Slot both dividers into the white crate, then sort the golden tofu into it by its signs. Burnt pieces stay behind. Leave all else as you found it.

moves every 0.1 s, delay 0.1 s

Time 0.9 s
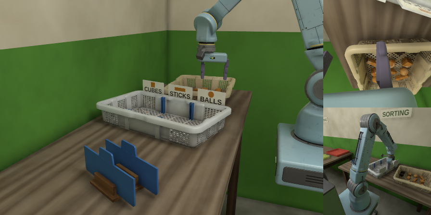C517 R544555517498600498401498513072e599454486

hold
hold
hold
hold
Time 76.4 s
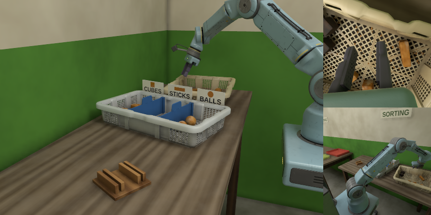C517 R529566592459591492481500598030e587487530

R507505508
hold
hold
hold
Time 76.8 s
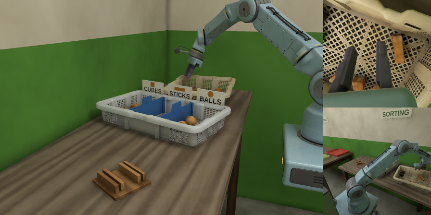C517 R531568595460591491478501598030e588491534

R502507507
R505515516
R508524525
R509528528
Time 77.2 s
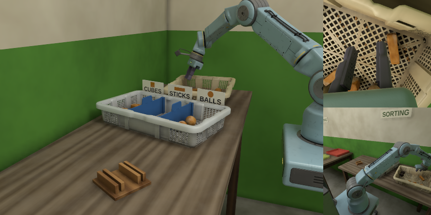C517 R533573600460591491478501598030e588494536

R508534525
R506535518
R502528509
R501519503501500500495
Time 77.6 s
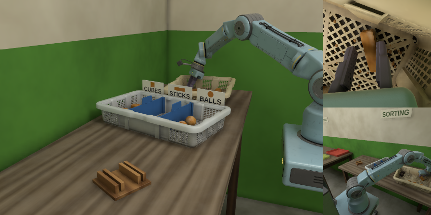C517 R536587609460591490478501598030e588508545

R501510498
R501504496500500500487
hold
R500500499
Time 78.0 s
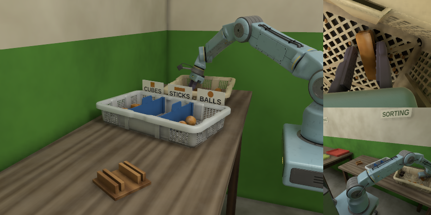C517 R536591608460591491478500598030e588510546

R500500499
hold
hold
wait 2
R500489500
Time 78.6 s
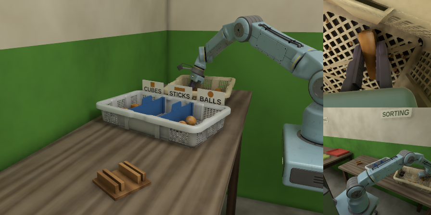C517 R536591608460591491478500598018e588510546

R500476500
R500462499
R500454496
R497447489
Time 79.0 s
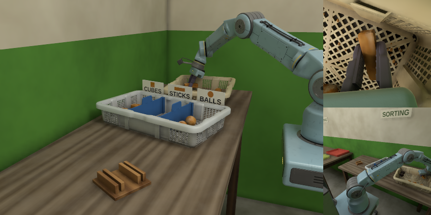C517 R536581608460591491478500598018e589505544

R493446481500501500500
R489454470500505500500
R486462460500509501500
R483474452500513502500e501457457
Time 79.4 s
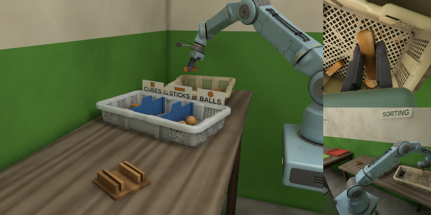C517 R533559600460591492482500598018e589490534

R482486448499515502500
R481494445499516502500
R481498445500516502500
R482499446500515501500
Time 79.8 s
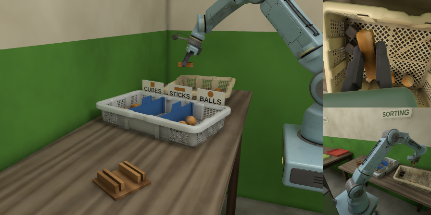C517 R525552578456590501503500600018e588473514

R482499445500515501500
R481500444500516502500
R481501445500516502500
R483502449500515502500
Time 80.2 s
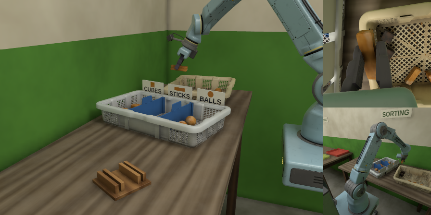C517 R517551553455589513527500596018e586464494

R484503451500514501500e494494461
R485504454501513501500e492497462
R485506457501512501500e490501461
R487506462500511501500
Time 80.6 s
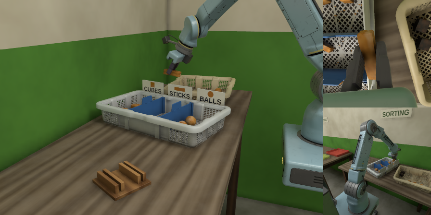C517 R510553532457587523547500588018e583462477

R490506469500509501500
R493504480500506501500
R497502491
R500501498500501500500
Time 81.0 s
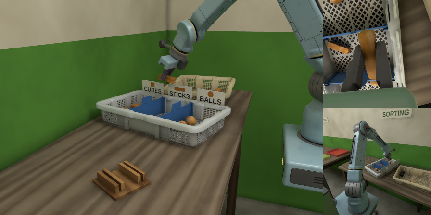C517 R506555519459587529558500581018e579464463

hold
hold
R499510498499500499500e492505495
R499521496499500498500e485510494
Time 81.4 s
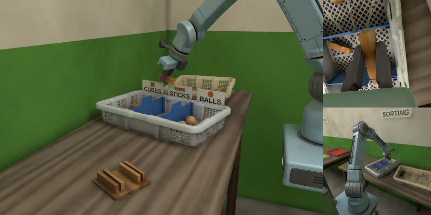C517 R505555518460587529559500581018e579464462

R499532493498500497500e480514496
R500538492497500496500
R499542493497500496500
R499544494498500497500
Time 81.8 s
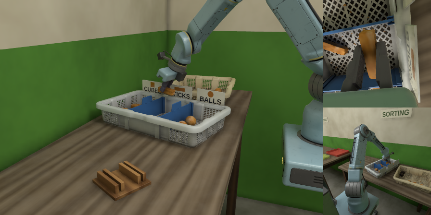C517 R505568516463589527559500581018e571469461

R500540497
R500535498
R500526500
R500518500500500500508
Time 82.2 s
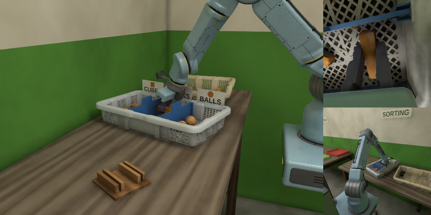C517 R505585514466591525559500581018e563476468

R501508501
R501502501
R501499501
R501500502
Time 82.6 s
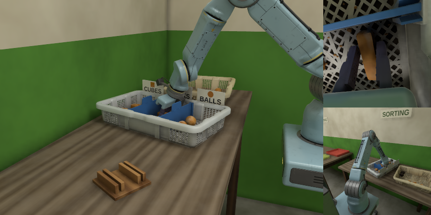C517 R505590514466591525559500581026e561478471

R501500502
hold
hold
hold
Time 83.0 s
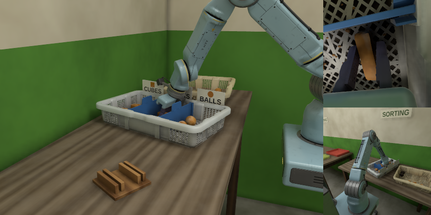C517 R505590515466591525559500581026e561478472

R500489500
R500477500
R500465499
R500456501
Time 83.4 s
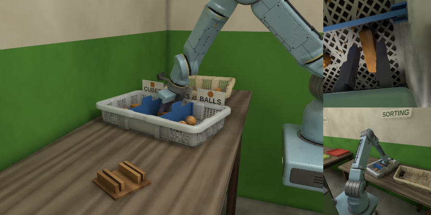C517 R506584515466591525559500581026e563476468

R504448505
R509447512500500500524e526480491
R517456525499498498500
R525467537497496496500
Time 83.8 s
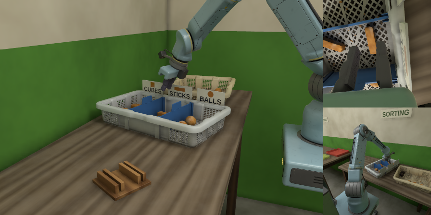C517 R508561518466591525559500581028e572468460

R531482544496495495500
R534493547497494494500
R535500548497494494500
R534501548496494494500
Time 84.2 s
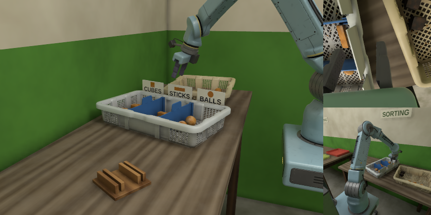C517 R522555537472594517552500585050e579464472

R536500549497494494500
R535501548497494494500
R535503549497494493500
R535505548497494493500
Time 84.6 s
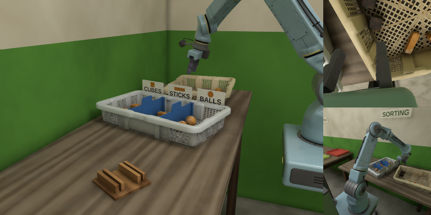C517 R538555559479597510544500590050e581466488

R535507548497494494500
R535509548498494494500
R534514547498494493500
R534516546498494493500
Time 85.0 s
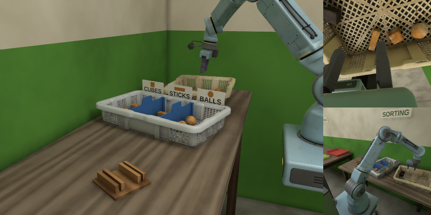C517 R553558580488599504535500594050e581472504

R531518543498495494500
R526517536499496495500
R520514528499496496500
R514510519
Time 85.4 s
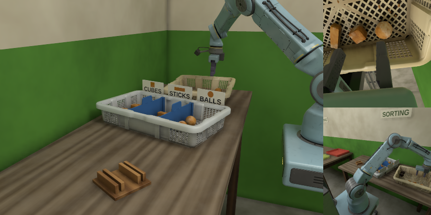C517 R566566597497600501528500596050e582483521

R507505509500499499500
hold
hold
hold
R503508500
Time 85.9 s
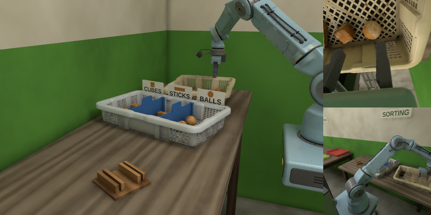C517 R569568601498600500526500597050e582487526

R507517501
R511527503e503507510
R512533503e503510512
R509534502e500512511
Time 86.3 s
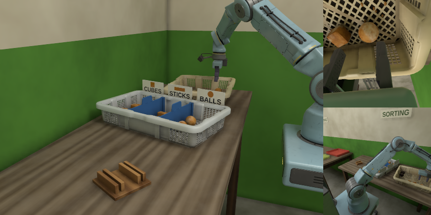C517 R572575601498600500526500597050e583489528

R505531500
R503524500
R501517500500500500496
R499508498
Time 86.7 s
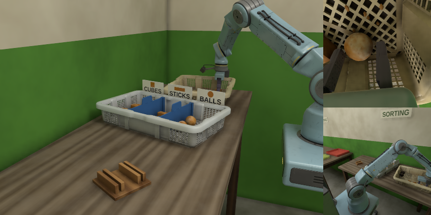C517 R575588602498600500526500597050e582494532

R499502496500500500485
R499500496
R499500498
hold
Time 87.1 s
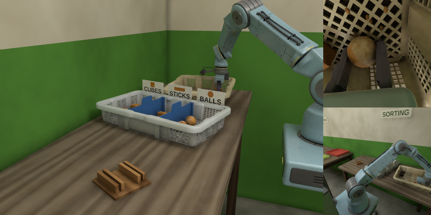C517 R574590600498600500526500597035e582494532

hold
R500488499
R500475499
R499461498
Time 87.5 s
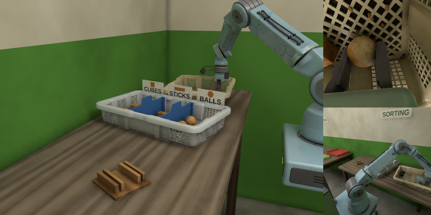C517 R574587600498600500526500597035e582493531

R497453495
R494447487
R490448478500499500500
R484458466501495502500
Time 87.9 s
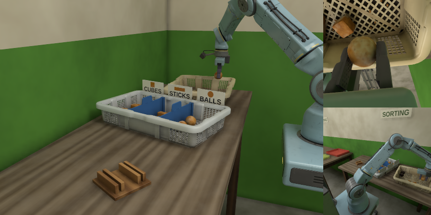C517 R572566596498600500526500597035e584483524

R479467457502491505500
R476480451501489507500
R474490448500488507500
R473496446500488507500
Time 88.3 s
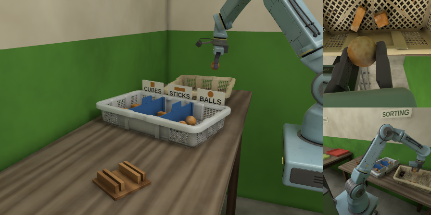C517 R563554577490599501512500599035e588469507

R473498444500488508500
R474500446500488508500
R474500446500488507500
R473499445499488507500
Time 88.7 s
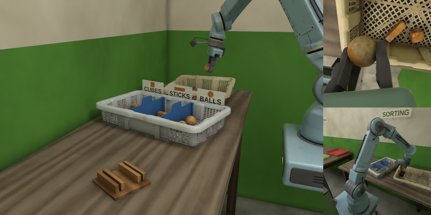C517 R551553553478598499494500600035e593460493

R473499444498488508500
R474499444498488508500
R474499444498488507500
R474499444498488507500
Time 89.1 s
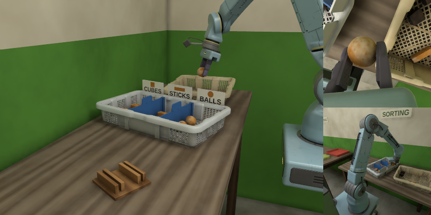C517 R539553528468594492476500597035e598456484

R474500444497488507500
R474500444497488507500
R474500445497488507500
R474501444496488507500
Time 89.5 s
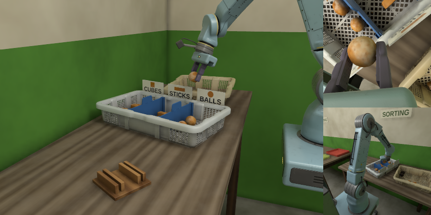C517 R527553504460590482459500591035e600454478

R476502446496488507500
R477504448496489506500
R479505452496490505500e488505500
R483506462496492504500
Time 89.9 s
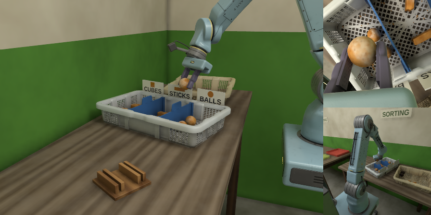C517 R517554480456585470444500583035e596455475

R488505475497494504500
R494502487
R498501496
hold
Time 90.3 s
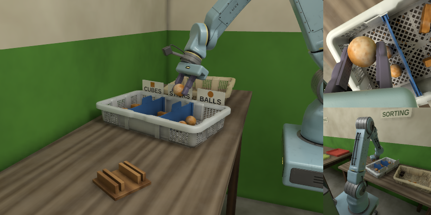C517 R512556471455582464438500578035e592457476

hold
R499508500
R498518498
R497529497
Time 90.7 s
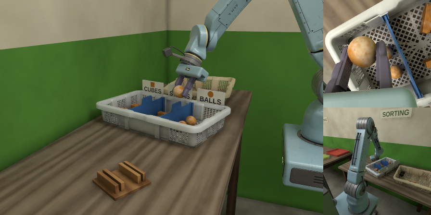C517 R512558470455582464438500578035e591457476

R497536496
R497542496
R497544496
R498539498
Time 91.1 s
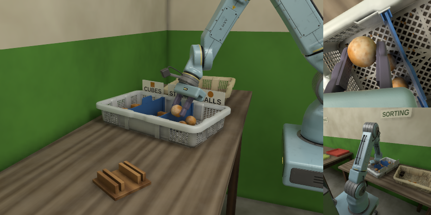C517 R511575468455582464438500578035e581464482

R500533499
R500524499
R500517500500499500511
R499508501
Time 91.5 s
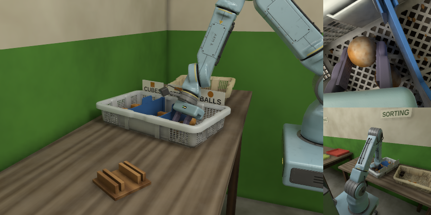C517 R510588468455582464438500578035e571473487

R499502502
R498500502
R498500502
hold
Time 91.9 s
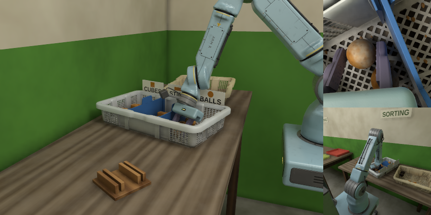C517 R510590469455582464437500578046e569474488

hold
hold
R500489501
R500477501
R500465501
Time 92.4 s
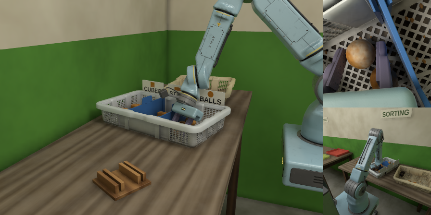C517 R509588469455582464437500578046e570473488

R501457503
R505453512500501500500
R508453522500503499484
R512463534502511497500
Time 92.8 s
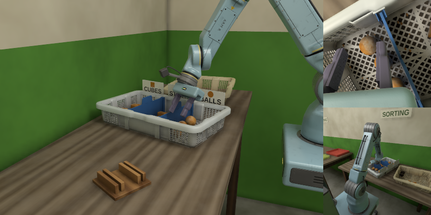C517 R510570471455582464438500578046e582463482

R516475544503520495500
R519487549503524493500
R520495553503525493500
R520500554503524493500
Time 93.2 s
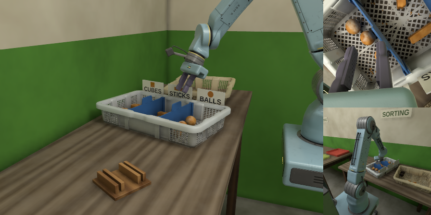C517 R517558489454586479459501591030e594456477

R520502554502524492500
R521501553501525492500
R521501553501525493500
R521502553500524493500
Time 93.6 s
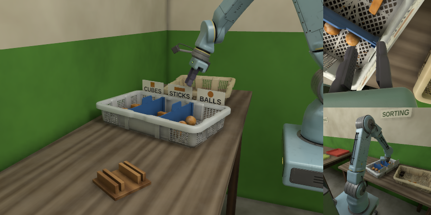C517 R526558513460591498495501600030e595456477

R521503552499524492500
R522503552498524492500
R522505551498524493500
R521508551498524494500
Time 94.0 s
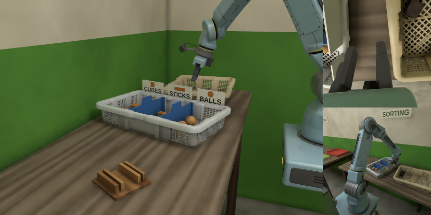C517 R536559536472596509532501595030e589459480

R521510551497524494500
R520511548496523494500
R518512542496521495500
R514511532497516496500e486518522
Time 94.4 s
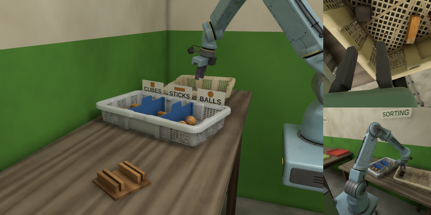C517 R545562558485598512563500577030e578467488

R510508523498511497500
R505504512499506499500
hold
hold
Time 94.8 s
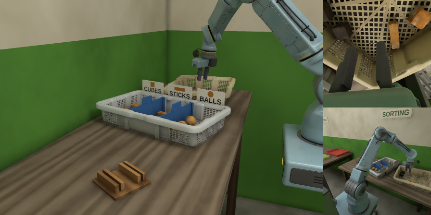C517 R550566568491599511576500564030e574473495

hold
R500500500
R501501500
R507507501501500498500
R515516503503500496500
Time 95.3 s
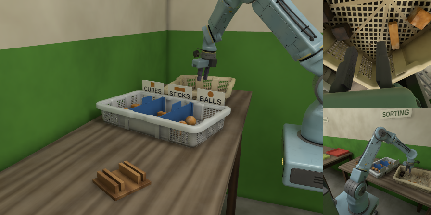C517 R550566568491599511576499564030e574473495

R522525505505500495500
R526532506505499494500
R523535505504499495500
R516535503503500496500
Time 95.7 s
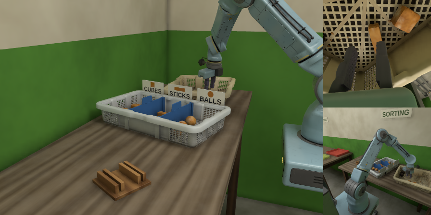C517 R560578570499598517575489565030e571477498

R508528501502500498500
R502520500501500500496
R499510498
R498504497500500500489
